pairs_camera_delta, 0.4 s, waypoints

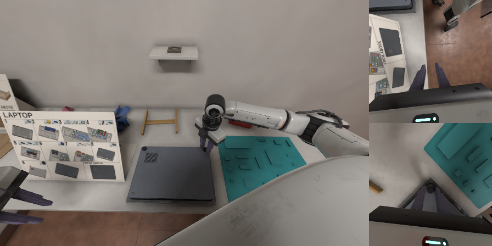R 99 121 603, 0 68 73, 58 60 -55, 31. L -423 260 374, 0 68 73, 8 73 -68, 31. Base. Head -24 47. Camera 1369, 0 -68 -73

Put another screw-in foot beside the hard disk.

R: position x=+0 y=-12 z=-13 rotation rx=+0.0 ry=+0.0 rz=+0.1 | L: position x=+0 y=+0 z=+0 rotation rx=+0.0 ry=+0.2 rz=+0.0 | base forward=+0 left=+0 turn_left=+0.0
